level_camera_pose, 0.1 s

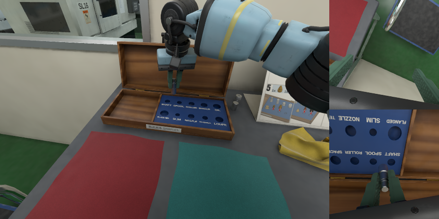R 33 248 435, -2 99 17, -99 0 -12, 16. L -407 123 184, 0 100 0, -100 0 -9, 110. Base. Head -5 40. Camera 372, 0 64 77, 100 0 0
R508562359498599517401500488016 L398531296500600500400500491110 B500500500 E500500

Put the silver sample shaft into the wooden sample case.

R504565362497598518401500485011
